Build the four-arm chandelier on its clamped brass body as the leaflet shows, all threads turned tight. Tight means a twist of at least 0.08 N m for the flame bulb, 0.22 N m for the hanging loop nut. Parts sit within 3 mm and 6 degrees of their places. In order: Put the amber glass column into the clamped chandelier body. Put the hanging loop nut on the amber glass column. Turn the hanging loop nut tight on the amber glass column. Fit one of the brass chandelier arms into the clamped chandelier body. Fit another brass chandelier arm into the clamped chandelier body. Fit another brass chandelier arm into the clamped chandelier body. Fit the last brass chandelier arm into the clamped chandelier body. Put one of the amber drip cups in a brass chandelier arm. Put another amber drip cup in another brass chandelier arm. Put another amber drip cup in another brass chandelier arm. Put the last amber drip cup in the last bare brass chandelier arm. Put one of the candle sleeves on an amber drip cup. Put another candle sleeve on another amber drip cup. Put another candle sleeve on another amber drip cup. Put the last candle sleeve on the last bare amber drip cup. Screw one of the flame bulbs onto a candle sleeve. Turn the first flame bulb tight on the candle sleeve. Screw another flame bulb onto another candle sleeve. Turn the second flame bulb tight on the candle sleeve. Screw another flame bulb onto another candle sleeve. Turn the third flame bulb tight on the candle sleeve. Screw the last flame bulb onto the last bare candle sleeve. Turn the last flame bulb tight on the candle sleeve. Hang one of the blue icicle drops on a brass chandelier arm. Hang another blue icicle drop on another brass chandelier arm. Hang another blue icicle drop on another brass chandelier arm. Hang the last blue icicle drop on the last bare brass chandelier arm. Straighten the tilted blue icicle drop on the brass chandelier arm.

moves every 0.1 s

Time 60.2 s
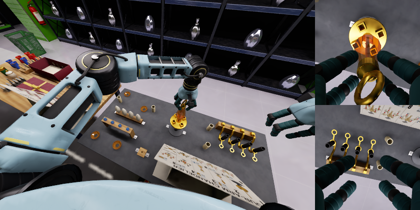C553 R602583284500600500401500516029t519477631i519523631m481523631r481477631e625559218 L533610329500600500400500508022t518519631i519481631m481481631r481519631e460544307 E509553

hold
Lt500495500i500505500m500505500r500495500
Lt500495500i500505500m500505500r500495500
Lt500495500i500504500m500505500r500495500
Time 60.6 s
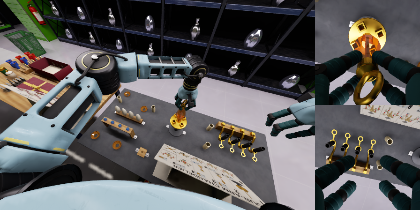C553 R602583284500600500401500516029t519477631i519523631m481523631r481477631e625559218 L533610329500600500400500508009t518512631i519487631m481487631r481513631e460544307 E509553

Lt500495500i500505500m500505500r500495500
Lt501500500i500505500m500505500r500495500
Lt500501500i500505500m500505500r500495500
Li500499500m500502500r500495500
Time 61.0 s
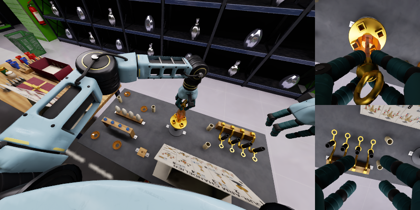C553 R602583284500600500401500516029t519477631i519523631m481523631r481477631e625559218 L533610329500600500400500508005t519512631i519490631m481492631r481509631e460544307 E509553

Lt500496499i500505498m500504498r500496498
Lt500489495i500514493m500512493r500488493
Lt500487494i500518491m500516491r500484491
L499499499500502500500t500490495r500486492
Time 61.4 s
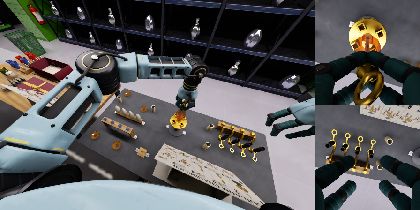C553 R602583284500600500401500516029t519477631i519523631m481523631r481477631e625559218 L533610329500600500400500508000t519506629i519493630m481497628r481504629e460544307 E509553

L499499499500513500500t499491496i500516492m500514493r500486493
L498499499500526500500m500512494
L498499499500543500500
L498499499500556500500
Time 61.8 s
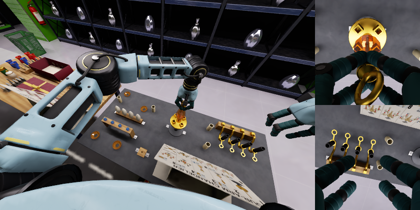C553 R602583284500600500401500516029t519477631i519523631m481523631r481477631e625559218 L533610329500600500410500543000t519505629i519493630m481498629r481504629e460544307 E509553

L498499499500563500500t499491496i500517491m500513493r500485492
L498499499500566500500t499490495i500520489m500515491r500483490
L498499499500566500500t499489494i500522488m500517490r500481489
L498499500500566500500t499490495r500481488
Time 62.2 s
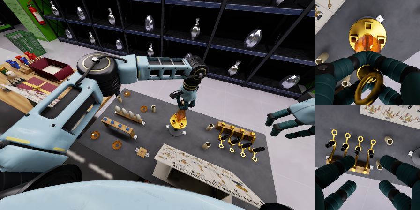C553 R602583284500600500401500516029t519477631i519523631m481523631r481477631e625559218 L533610329500600500469500595000t519502628i519496629m481498628r481504630e459546307 E509553

L498499500500566500500t499491496
L498499500500566500500m500517490
L498499500500566500500m500518489r500480488
L498499500500567500500i500520488
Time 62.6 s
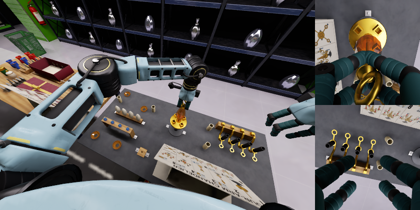C553 R602583284500600500401500516029t519477631i519523631m481523631r481477631e625559218 L532610329500600500549500587000t519502628i519495630m481498629r481504629e459547307 E509553

L498499500500567500500t499491495
L498499500500566499500
L498499500500566499500i500521488
L499499500500566499500
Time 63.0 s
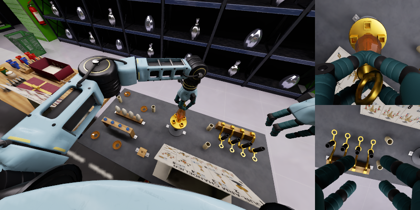C553 R602583284500600500401500516029t519477631i519523631m481523631r481477631e625559218 L532610329500600500597500523000t520502628i519495630m481499629r481505630e459548307 E509553

L499499500501566500500
L499499500501566500500
L499500500500567500500
L499499500500567500500
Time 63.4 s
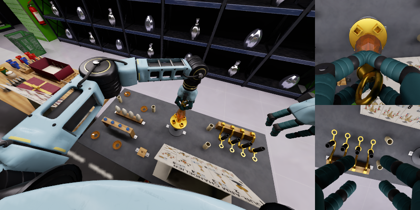C553 R602583284500600500401500516029t519477631i519523631m481523631r481477631e625559218 L532610329499600500583501444000t520502628i519495630m481499628r481505630e459548307 E509553

L499500500500566500500
L500499500500566500500
L500500500500566500500r500478487
L500500500500567500500
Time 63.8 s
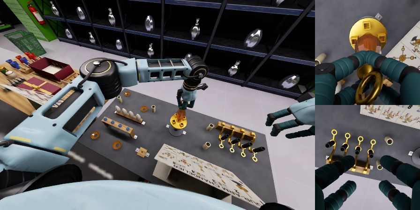C553 R602583284500600500401500516029t519477631i519523631m481523631r481477631e625559218 L533610329500600500516501401000t520502628i519495630m481499628r481505630e460549307 E509553

L500500499500567500500
L500500499499566500500
L499500499499566500500
L499499499500564500500
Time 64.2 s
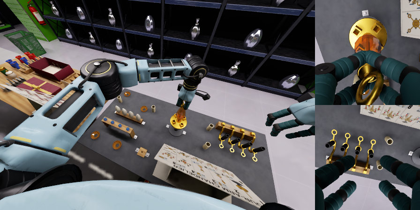C553 R602583284500600500401500516029t519477631i519523631m481523631r481477631e625559218 L533610329500600500438500421000t520502628i519495630m481499628r481506631e459550307 E509553

L499499499500555500500
L499500499500543500500
L499500499500526500500
hold
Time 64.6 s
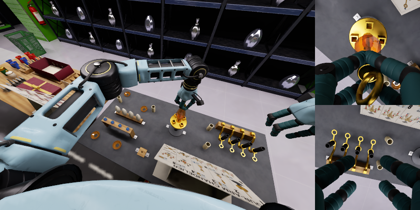C553 R602583284500600500401500516029t519477631i519523631m481523631r481477631e625559218 L533610329500600500409500459000t520502628i519495630m481499628r481506631e459550307 E509553

hold
hold
hold
Lt499492496i500518489m500514491r500480488
Lt499502500i500506496m500502498r500493495
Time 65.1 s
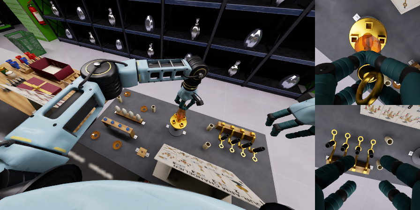C553 R602583284500600500401500516029t519477631i519523631m481523631r481477631e625559218 L533610329500600500408500460000t520502628i519496630m481499628r481506630e459550307 E509553

Lt499513502i500491500m500487502r500508499
L498499499t499516503i500485501m500482503r500514501
Lt499517503i500483502m500480503r500516502
Lt499511502i500485502m500484502r500514502
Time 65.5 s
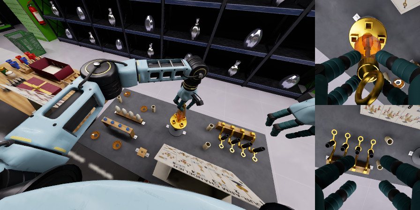C553 R602583284500600500401500516029t519477631i519523631m481523631r481477631e625559218 L533610329500600500408500460020t519519631i519482631m481483631r481518631e459550307 E509553

Lt500503501i500495501m500494501r500505501
Lt500499500i500500501m500500501r500500501
L499500499500493500500i500502500m500502500r500498500
L499500499500481500500
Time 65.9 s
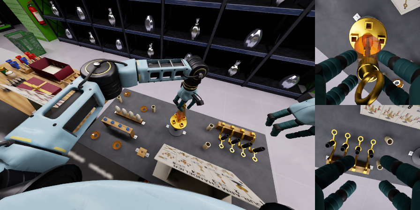C553 R602583284500600500401500516029t519477631i519523631m481523631r481477631e625559218 L533610329500600500410500456024t519520631i519480632m481480631r481520632e459550307 E509553

L499500499500465500500
L498499499500450500500m500501500
L498499499500440499500
L498499499500435499500
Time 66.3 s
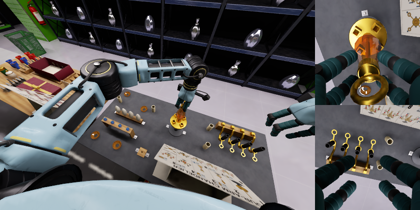C553 R602583284500600500401500516029t519477631i519523631m481523631r481477631e625559218 L533610329500600500453500412023t519520631i519480631m481481631r481520631e459550307 E509553

L498499499500434500500
L498499499500434500500
L499499499500434500500
L499499499501434500500
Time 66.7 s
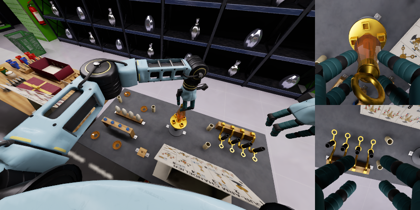C553 R602583284500600500401500516029t519477631i519523631m481523631r481477631e625559218 L533610329500600500532500405023t519520631i519480631m481481631r481520631e459549307 E509553

L498499499501434500500
L498500499501434500500
L498500499500433499500e502496500
L499500499500433499500
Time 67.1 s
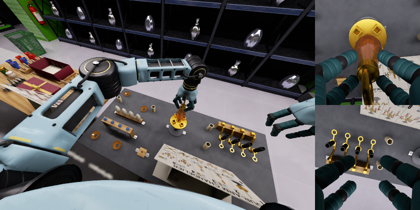C553 R602583284500600500401500516029t519477631i519523631m481523631r481477631e625559218 L533610329500600500592500460023t519520631i519480631m481481631r481520631e459549307 E509553

L499499499500434500500
L498499498500434500500
L498499498500434500500
L498499499500433500500
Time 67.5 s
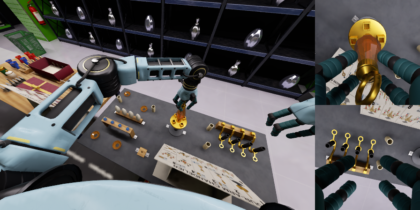C553 R602582284500600500401500516029t519477631i519523631m481523631r481477631e625559218 L532610329500600500592500540023t519520631i519480631m481481631r481520631e459547307 E509553

L499499499500434500500
L499499499500434500500
L499500498500434500500
L499500499500433500500
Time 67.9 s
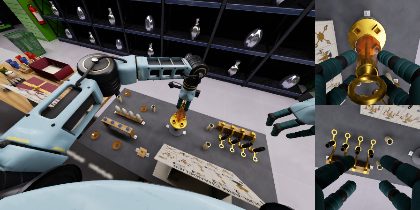C553 R602582284500600500401500516029t519477631i519523631m481523631r481477631e625559218 L533610329500600500533500594023t519520631i519480631m481481631r481520631e459546307 E509553

L499500499500433500500
L499499499500434500500
L499499499500434500500
L499499499500434500500
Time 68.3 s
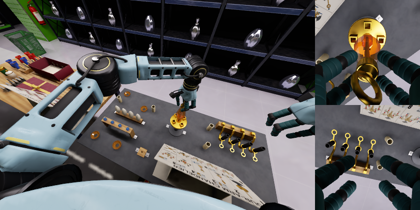C553 R602582284500600500401500516029t519477631i519523631m481523631r481477631e625559218 L533610329500600500453500588023t519520631i519480631m481481631r481520631e460546307 E509553

L499499499500434500500
L499499499500434500500
L499499499500440499500
L498500499500450499500
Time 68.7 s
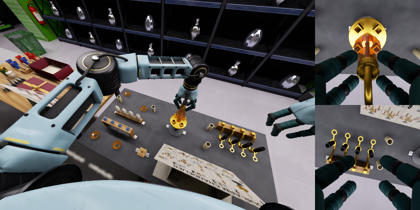C553 R602582284500600500401500516029t519477631i519523631m481523631r481477631e625559218 L533609329500600500404500529023t519520631i519480631m481481631r481520631e460545307 E509553

L498500499500466500500
L498500499500482500500
L499499499
hold
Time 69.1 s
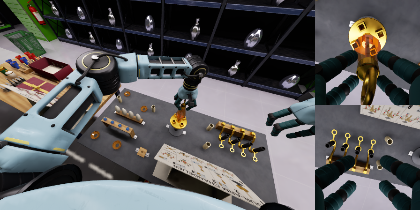C553 R602582284500600500401500516029t519477631i519523631m481523631r481477631e625559218 L533610329500600500400500506023t519520631i519480631m481481631r481520631e460544307 E509553

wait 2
Lt500495500i500506500m500506500r500495500
hold
Lt500495500i500506500m500506500r500495500
Lt500494500i500506500m500506500r500494500
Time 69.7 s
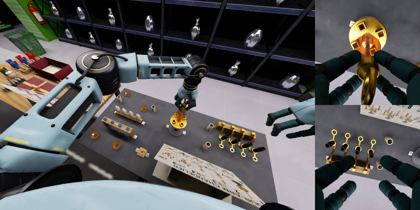C553 R602582284500600500401500516029t519477631i519523631m481523631r481477631e625559218 L533610329500600500400500507013t519515631i519485631m481486631r481515631e460544307 E509553

Lt500495500i500506500m500506500r500495500
Li500506500m500506500r500494500
Lt500501500i500506500m500506500r500494500
Li500501500m500505500r500494500
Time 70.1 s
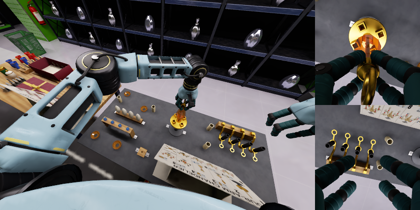C553 R602582284500600500401500516029t519477631i519523631m481523631r481477631e625559218 L533610329500600500400500507005t519512632i519490632m481492632r481509631e460544307 E509553

Lt500497499i500504498m500502499r500498499
Lt500491497i500512494m500510495r500490495
Lt500486494i500519490m500517490r500484490
Lr500483491
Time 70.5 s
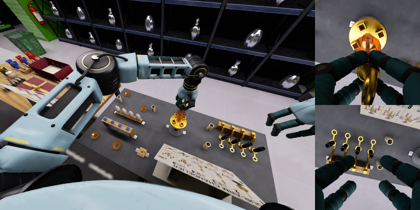C553 R602582284500600500401500516029t519477631i519523631m481523631r481477631e625559218 L533610329500600500400500507000t519508630i519494630m481495631r481507631e460544307 E509553

L498499499500507500500t500489495i500518491m500518490r500482491
L498499499500519500500t499488494i500520489m500520488r500480489
L498499499500535500500t499487493i500522487m500522486r500478487
L498499499500550500500t499492496i500515492m500515492r500485492
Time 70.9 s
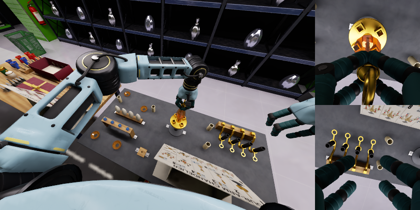C553 R602582284500600500401500516029t519477631i519523631m481523631r481477631e625559218 L533610329500600500404500527000t519506629i519495630m481496630r481507630e460545307 E509553

L498499499500560500500t499491496i500516491m500516491r500484491
L498499500500565500500t499490495i500518490m500518490r500481490
L498499500500566500500t499488494i500521488m500521488r500479488
L498499500500566500500i500522487m500522487r500478487
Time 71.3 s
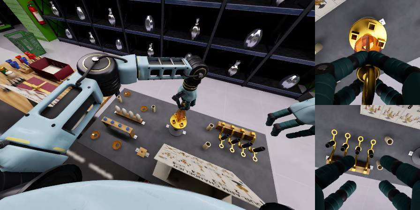C553 R602582284500600500401500516029t519477631i519523631m481523631r481477631e625559218 L533610329500600500450500586000t519506630i519495630m481495630r481507630e459546307 E509553

L498499500500566500500
L498499500500566500500
L498499500500566500500
L498499500501566499500t500488494
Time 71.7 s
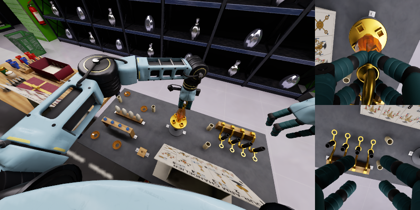C553 R602582284500600500401500516029t519477631i519523631m481523631r481477631e625559218 L532610329500600500529501596000t519506629i519495630m481495630r481506630e459547307 E509553

L498499500501567499500
L499499500500567500500
L499499501500566500500
L499499501500566500500
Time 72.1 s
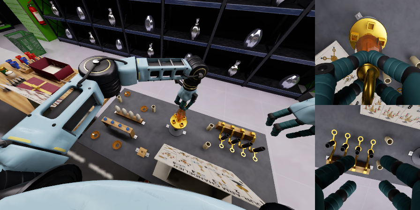C553 R602582284500600500401500516029t519477631i519523631m481523631r481477631e625559218 L533610329500600500590501543000t519506629i519495630m481496630r481506630e459548307 E509553

L499499500500566499500
L499499500501566500500
L499499500500566500500
L499499500500567500500
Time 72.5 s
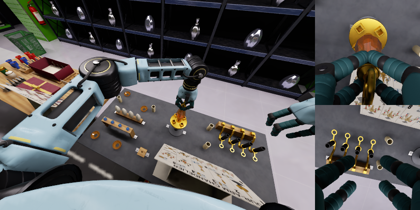C553 R602582284500600500401500516029t519477631i519523631m481523631r481477631e625559218 L533610329499600500593501464000t519506629i519495630m481496630r481507630e459549307 E509553

L500499500500567499500m500521487
L500499500500566499500
L500499500500566499500
L500499500500566500500
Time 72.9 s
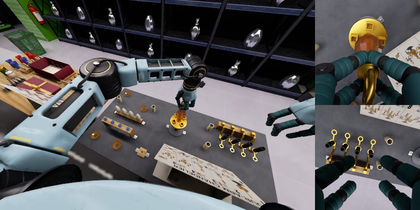C553 R602582284500600500401500516029t519477631i519523631m481523631r481477631e625559218 L533610329500600500537500407000t519506629i519495630m481496630r481507630e459549307 E509553

L500499499500567500500
L500499499500566500500
L499499499500566500500
L499499499500566500500
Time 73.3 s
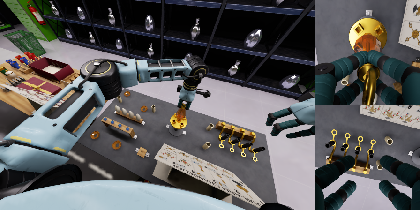C553 R602582284500600500401500516029t519477631i519523631m481523631r481477631e625559218 L533610329500600500457500410000t519506629i519495630m481496630r481507630e459550307 E509553

L499499499500561500500
L499499499500550500500
L499499499500534500500
L499499499500518500500
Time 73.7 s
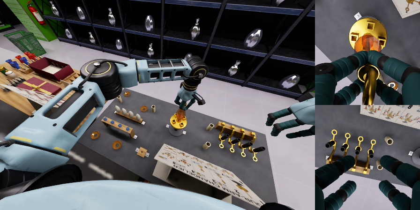C553 R602582284500600500401500516029t519477631i519523631m481523631r481477631e625559218 L533610329500600500411500454000t520506629i519495630m481496630r481507630e459550307 E509553

Lt499490495i500518490m500518490r500481490
Lt499492496i500515492m500515492r500485492
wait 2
Lt499494497i500512493m500512493r500487493
Lt499501499i500502497m500502497r500496497
Lt499509501i500490500m500490500r500508500
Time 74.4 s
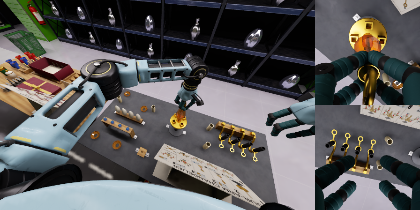C553 R602582284500600500401500516029t519477631i519523631m481523631r481477631e625559218 L533610329500600500409500459000t519507629i519495630m481495630r481507630e459550307 E509553

Lt499512502i500486501m500486501r500512501
Lt500512502i500485502m500485502r500513501
L498499499t500508501m500491501
Lt500502500i500497500m500496500r500503500
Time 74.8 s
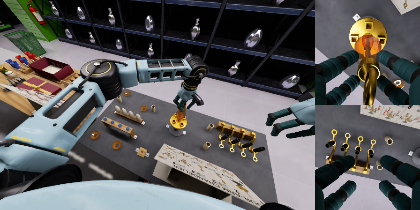C553 R602582284500600500401500516029t519477631i519523631m481523631r481477631e625559218 L533610329500600500409500459023t519520631i519481631m481481631r481519631e459550307 E509553

Lt500499500
L499499499500493500500i500501500m500501500r500499500
L499499499500481500500
L499499499500465500500
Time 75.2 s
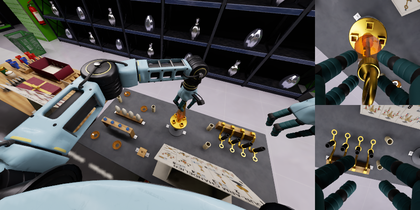C553 R602582284500600500401500516029t519477631i519523631m481523631r481477631e625559218 L533610329500600500412500452023t519519631i519480631m481481631r481520631e459550307 E509553

L498500499500452499500
L498500499500443499500
L498500499500439500500
L498499499500437500500
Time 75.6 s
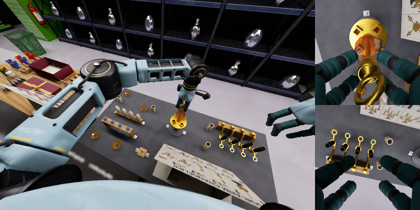C553 R602582284500600500401500516029t519477631i519523631m481523631r481477631e625559218 L533610329500600500460500408022t519519631i519480631m481481631r481519631e459550307 E509553

L498499499500437500500
L498499499500437500500
L498499499500437500500e500495499
L499499499501437500500
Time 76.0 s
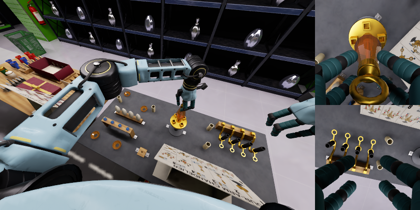C553 R602582284500600500401500516029t519477631i519523631m481523631r481477631e625559218 L533610329500600499537500407022t519519631i519481631m481481631r481519631e459549307 E509553

L499499499501437500500
L499499498500438500500
L498499499500438500500
L498500499500443500500
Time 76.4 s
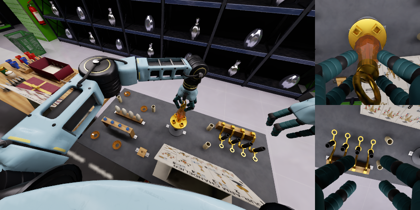C553 R602582284500600500401500516029t519477631i519523631m481523631r481477631e625559218 L533610329500600500591500459022t519519631i519481631m481481631r481519631e459548307 E509553

L498500499501452500500
L499499498501467500500
L499499499500482500500
hold
